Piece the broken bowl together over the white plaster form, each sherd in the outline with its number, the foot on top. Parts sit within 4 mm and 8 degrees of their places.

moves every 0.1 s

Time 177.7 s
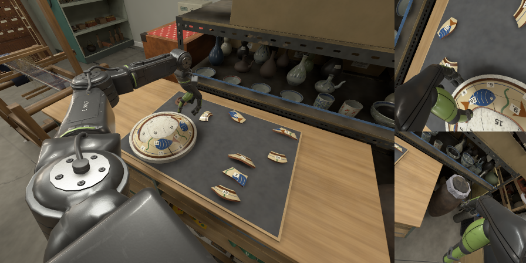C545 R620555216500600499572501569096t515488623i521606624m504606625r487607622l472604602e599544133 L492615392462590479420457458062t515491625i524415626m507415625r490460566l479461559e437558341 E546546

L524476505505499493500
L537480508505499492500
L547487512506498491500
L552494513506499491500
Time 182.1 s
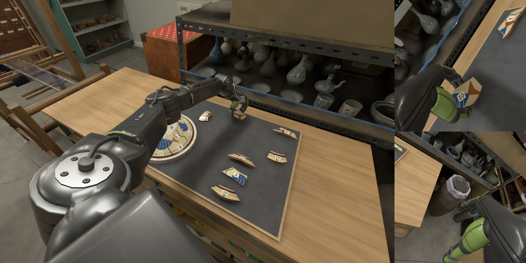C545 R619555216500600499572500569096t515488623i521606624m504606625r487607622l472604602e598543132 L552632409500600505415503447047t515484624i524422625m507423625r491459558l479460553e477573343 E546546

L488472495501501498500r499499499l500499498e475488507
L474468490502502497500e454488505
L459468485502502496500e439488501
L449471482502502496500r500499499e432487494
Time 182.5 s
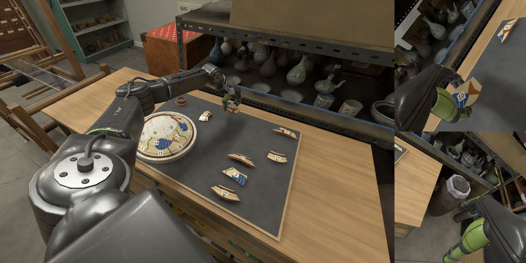C545 R619555216500600499572501569096t515488623i521606624m504606625r487607622l472604602e598544133 L539619405505600508414508449047t515484624i524422625m507423625r490459557l478459551e458567345 E546546

L447476480502503495500e434486488
L446481480502503495500
L445485480502503496500
L445487479502503496500
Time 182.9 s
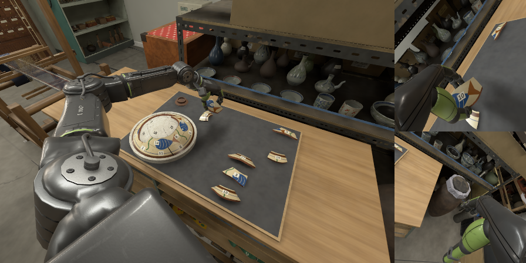C545 R620555216500600499572500569096t515488623i521606624m504606625r487607622l472604602e599544133 L517612396512599511413516453047t515484624i524422625m507423625r490458556l478459551e432561338 E546546

L445489478502503495500
L444491478502503495500
L444492479502503495500
L445494480502503495500
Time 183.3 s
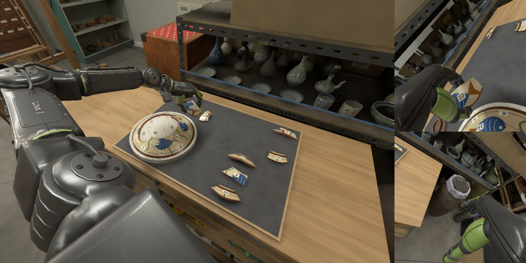C545 R620555216500600499572500569096t515488623i521606624m504606625r487607622l472604602e599544133 L494608388520597514413524457047t515484624i524422625m507423625r490458556l478459551e412547325 E546546

L444496480502503495500e468479462
L443498480502503495500
L444500480502503495500
L444502480502502495500e475511458
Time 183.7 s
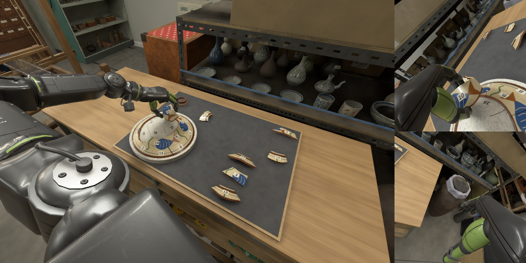C545 R620555216500600499572500569096t515488623i521606624m504606625r487607622l472604602e599544133 L469608379527595516413531461047t515484624i524422625m507423625r490458556l478459551e399542308 E546546

L443505481502502495500e476527455
Re500500500 L445510481502503496500e482540456
L448515481502503496500e489547460
L457521485502503496500e496542470
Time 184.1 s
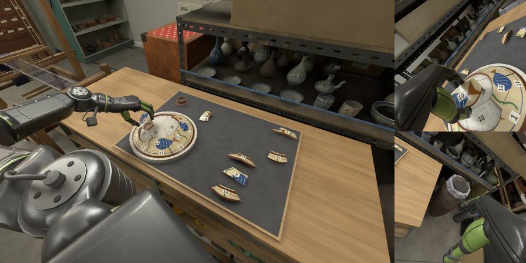C545 R620554216500600499572500569096t515488623i521606624m504606625r487607622l472604602e599543133 L447613371535592518415539466047t515484624i524422625m507423625r490458556l478459551e391557289 E546546

L467526489501502496500e501533483
L483522495501502497500
L495516499500501498500e504517499
Re501501501 L501507501
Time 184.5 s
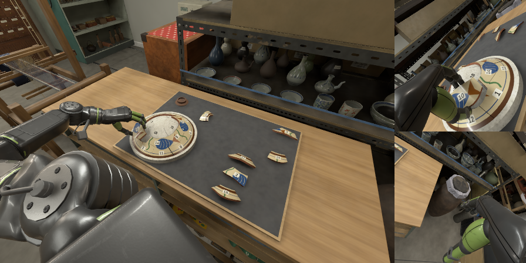C545 R620555216500600499572500569096t515488623i521606624m504606625r487607622l472604602e599543133 L440622369539590519416543468047t515485624i524422625m507423625r490458556l478459551e392569285 E546546

L501501500500500500500
hold
hold
hold
L501499501
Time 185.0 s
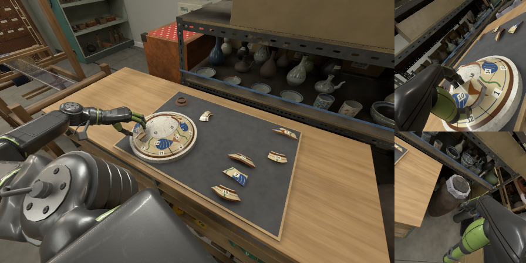C545 R620555216500600499572500569096t515488623i521606624m504606625r487607622l472604602e599543133 L440622369539590519416543468047t515485624i524422625m507423625r490458556l478459551e392570285 E546546

L503502502500500501500
L506505503
L508507503500499501500
L507508503
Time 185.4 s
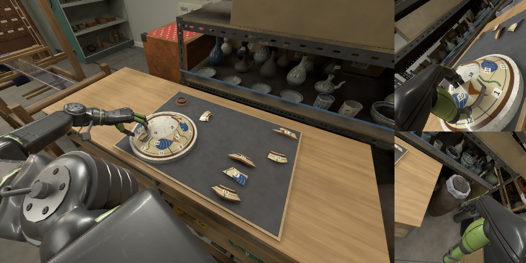C545 R620555216500600499572500569096t515488623i521606624m504606625r487607622l472604602e599543133 L442624370538590519415542468047t515485624i524422625m507423625r490458556l478459551e392570286 E546546

L506506503501500501500
L504503502501500501500
L503501501
hold
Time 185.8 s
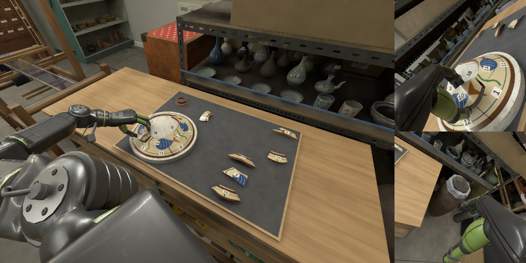C545 R620555216500600499572500569096t515488623i521606624m504606625r487607622l472604602e599543133 L443626371537591520415542468047t515485624i524422625m507423625r490458556l478459551e393571287 E546546

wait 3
L502499500
hold
L502500501
hold
hold
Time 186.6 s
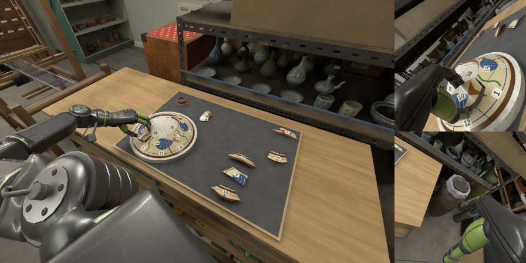C545 R620555216500600499572500569096t515488623i521606624m504606625r487607622l472604602e599543133 L444626371537591520415542468047t515485624i524423625m507423625r490458556l478459551e393571287 E546546

hold
Lt500494500i500502500m500503500
Lt500499500i500500501m500501500
Lt500502500i500498500m500498500
Lt500504500i500495500m500495500
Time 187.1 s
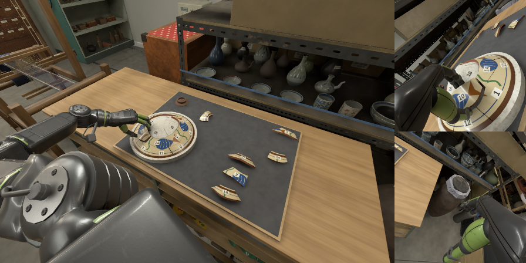C545 R620555216500600499572500569096t515488623i521606624m504606625r487607622l472604602e599543133 L444626371538591520415542468050t515487625i524423626m507422626r490458556l478459551e393571287 E546546

Lt500506500i500491500m500492500r500501502l500501501
Lt500506500i500490500m500493500l500502505
L502500500t500503500i500491500m500494500r500501506
L502500500t500500499i500493500m499496500r500501504
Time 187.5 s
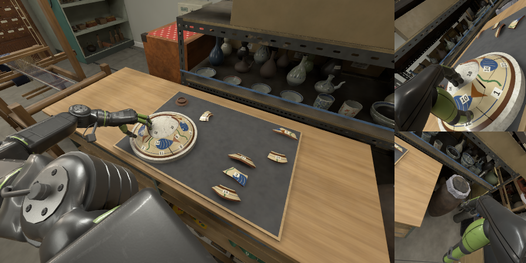C545 R620555216500600499572500569096t515488623i521606624m504606625r487607622l472604602e599544133 L444626371538591520415542468063t515493625i524415625m507415625r490459559l478461555e393571287 E546546

Lt500499500l501500502
L501499500i500496499r500500502l501500502
L500498500r500500502
L499496500i500500499m500501500r500500502l500500502
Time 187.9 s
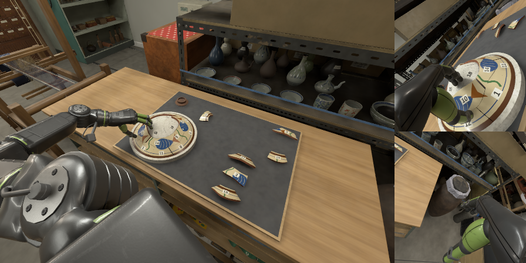C545 R620555216500600499572500569096t515488623i521606624m504606625r487607622l472604602e599544133 L444626371537591520415542468065t515492624i524411625m506413625r490460563l479461557e393571287 E546546

L496492498i500503501r500500502l500500502
L493488497i500504501r500500502
L492486496m501501500r500500502
L492485496
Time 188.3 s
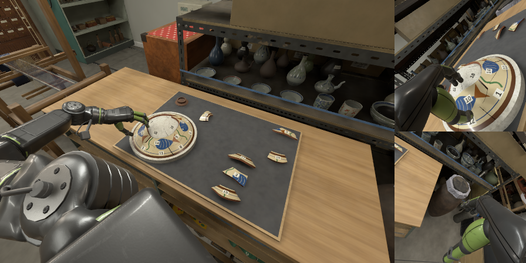C545 R620555216500600499572500569096t515488623i521606624m504606625r487607622l472604602e599543133 L441621370537591520415542468063t515492625i524414626m506414625r490460565l478461559e392569285 E546546

L494488497m500501500
hold
L500499500
hold
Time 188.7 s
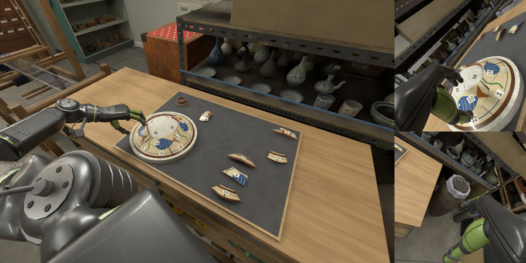C545 R620555216500600499572500569096t515488623i521606624m504606625r487607622l472604602e599543133 L439618369537591520415542468062t515492625i524415626m506415625r490460566l478461559e391568283 E546546

hold
L502494500499504501500t500496500i500505500m500505500
L505489499499509502500
L515484496499518503500t500496500m500505500
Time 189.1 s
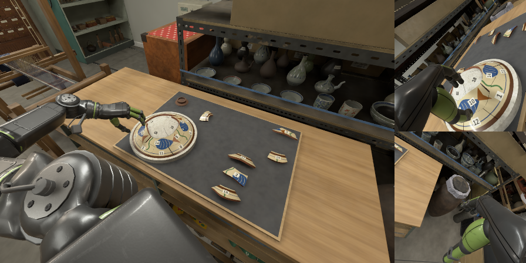C545 R620555216500600499572500569096t515488623i521606624m504606625r487607622l472604602e599543133 L440615368537591515412540476055t515489625i524419626m506419625r490460566l478461559e392567286 E546546

L525482492499526504500t500500499i500501500m500501500
L535483489499530505500t500495500i500503500m500502500r500500499
L542487486499531506500t500498500i500501500m500501500r499500500
L545491483499530506500t500496500i500502500m500503500r500500499
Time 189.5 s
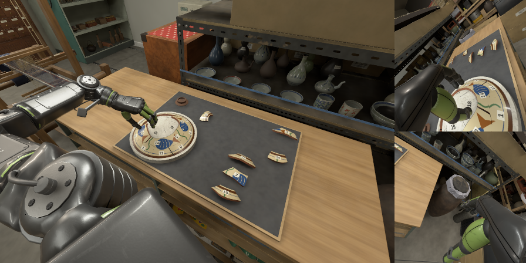C545 R620555216500600499572500569096t515488623i521606624m504606625r487607622l472604602e599543133 L455609362533594498407533516050t515486624i524421626m506421625r490460566l478461559e395561299 E546546

L546494483500530505500t500500501i500500499m501500500r500500501
L547496482500530505500t500501500i500500499m500499500
L547497482501530505500t500501500i500499500
L546499482502530504500
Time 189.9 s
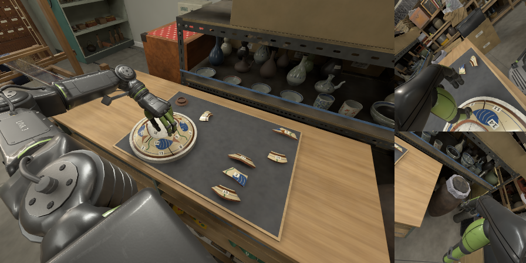C545 R620555216500600499572500569096t515488623i521606624m504606625r487607622l472604602e599543133 L475608354522596486421526556050t515486625i524421625m506421625r490460566l478461559e404556315 E546546

L547500482502530504500
L546501481503530504500
L546502481503530504500
L546503481504530503500
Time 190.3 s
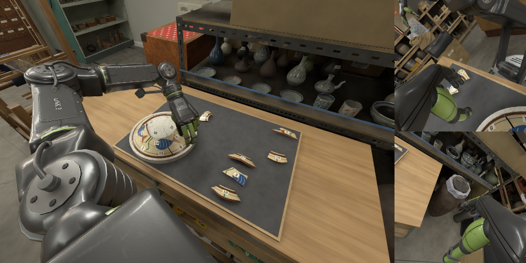C545 R620555216500600499572500569096t515488623i521606624m504606625r487607622l472604602e599543133 L494609345509598483453519586051t515486624i524420625m506420625r490460566l478461559e421550333 E546546

L546503481504529502500
L545504481504529502500e559488527
L545505481505530502500e563489523
L545506480505530501500e565492517
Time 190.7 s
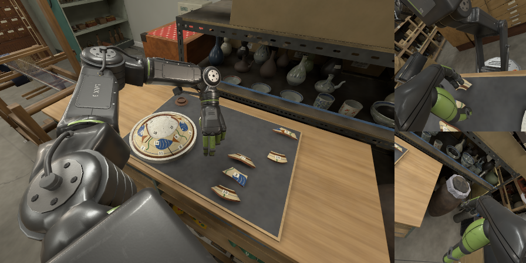C545 R620555216500600499572500569096t515488623i521606624m504606625r487607622l472604602e598544133 L513612337499599488495512599051t515486624i524420625m506420625r490460566l478461559e446545344 E546546

L545508479505530500500e566496511
L543510480505530500500e566499505
L542511481505530499500e566501499
Re500501500 L537512483505530499500e560502495
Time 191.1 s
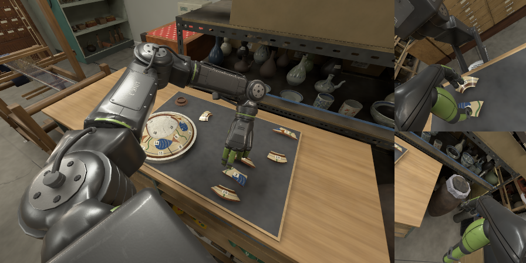C545 R620555216500600499572501569096t515488623i521606624m504606625r487607622l472604602e598544133 L531616329496600496539505592051t515486624i524420625m506420625r490460566l478461559e474544347 E546546

L530513485505528499500e551504491
Re499498499 L520511489503521498500e535503492
L511508494502513498500
L503503498501506499500
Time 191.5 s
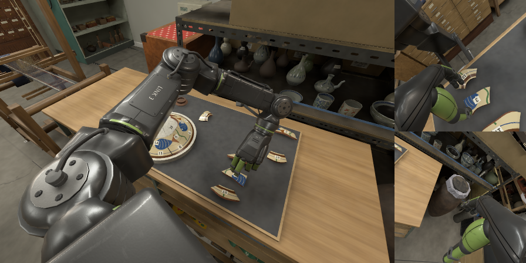C545 R619555216500600499572500569096t515488623i521606624m504606625r487607622l472604602e598543133 L539621326497600501563501578051t515486624i524420625m506420625r490460566l478461559e490545344 E546546

hold
hold
hold
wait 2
L498499500
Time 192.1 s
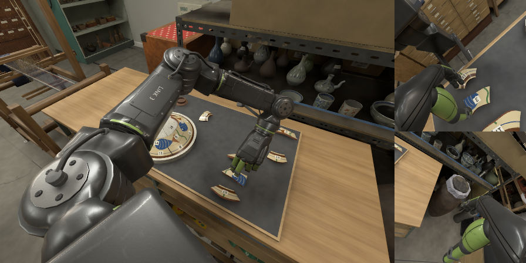C545 R619555216500600499572500569096t515488623i521606624m504606625r487607622l472604602e598543133 L539621326497600501563501577051t515486624i524420625m506420625r490460566l478461559e491546344 E546546

L497499500
L497499500
hold
hold
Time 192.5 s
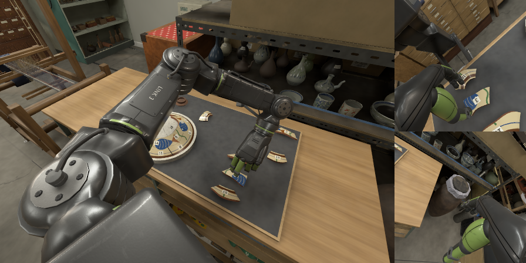C545 R619555216500600499572500569096t515488623i521606624m504606625r487607622l472604602e598543133 L539621326497600501563501578051t515486624i524420625m506420625r490460566l478461559e490545344 E546546

L498507501
L498515501
L498523501
L498527501
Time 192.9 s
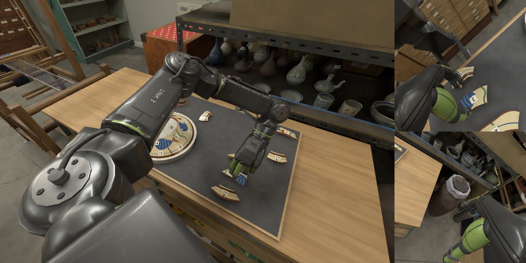C545 R619555216500600499572500569096t515488623i521606624m504606625r487607622l472604602e598544133 L538627326497600501563501578051t515486624i524420625m506420625r490460566l478461559e491549344 E546546

L498527501
L498522501e505510498
L498515501501500499500
L498510500t500494500i500506500m500506500
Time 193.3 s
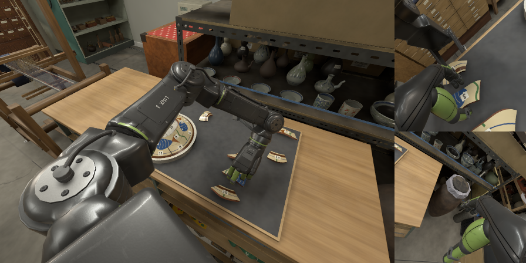C545 R619555216500600499572500569096t515488623i521606624m504606625r487607622l472604602e598544133 L538637326497600502563500577051t515486624i524420625m506420625r490460566l478461559e493554343 E546546

L499506500t500498500i500501500m500501500
L499502500t500493499i500503500m500503499r500500498l500500499
Lt500496500i500505500m500505500r500500499l501500500
Lt500496500i500505500m500505500
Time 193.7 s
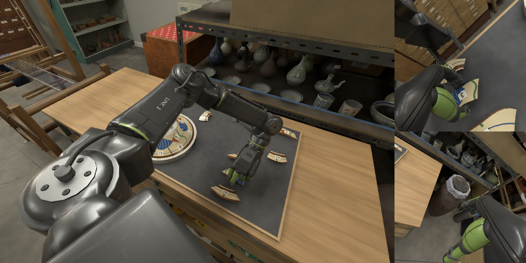C545 R619555216500600499572500569096t515488623i521606624m504606625r487607622l472604602e598544133 L538639326498600502563500577040t515480624i524425625m506425625r490460565l479461559e493555343 E546546

Lt500497500i500505500m500504500r500500501
Lt500499500i500505500m500499500l500500501
Lt500497500i500502500m500502500
Lt500492499i500503499m500504499r500500498l500500498
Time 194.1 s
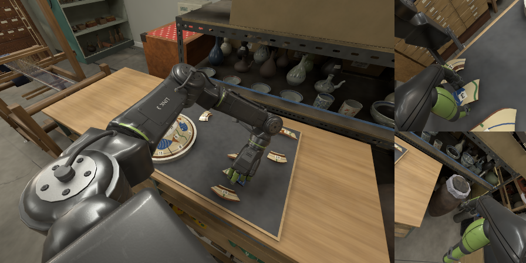C545 R619555216500600499572500569096t515488623i521606624m504606625r487607622l472604602e598544133 L538639326498600502563500577036t515479624i524429626m506427625r490460566l479461560e493555343 E546546

Lt501488498i499504499m500506499r500500497
L499496500r500500497l501500497
L499491500t501488497i499506499m500507498r500500497l501499497
L499484500r500500497
